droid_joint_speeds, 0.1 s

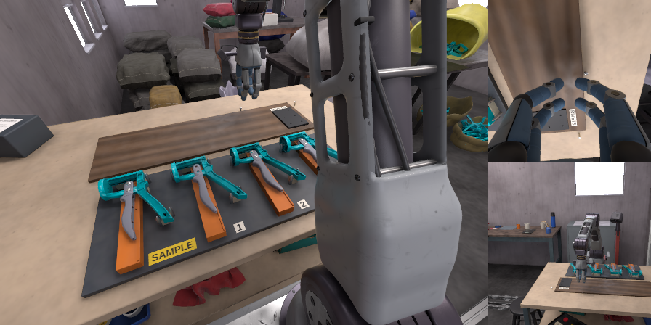R joints 8 28 80 0 72 -3, 917 -86 86, 0 0 -100, 100 -9 0, 16, tips 18 -16 147, 18 16 147, -18 16 147, -18 -16 147. Torso joints 221. Base. Head -22 42. Camera 327 159 359, 69 -27 -68, -37 -93 0

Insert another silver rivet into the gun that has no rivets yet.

[0.02, 0.25, -0.17, 0.00, -0.09, -0.27, 0.87, 0.000, 0.000, 0.000, 0.000, 0.000, 0.000, 0.000, 0.000, 0.000, 0.000, 0.000, 0.000, 0.000, 0.000, 0.000, 0.00, 0.00, 0.00]
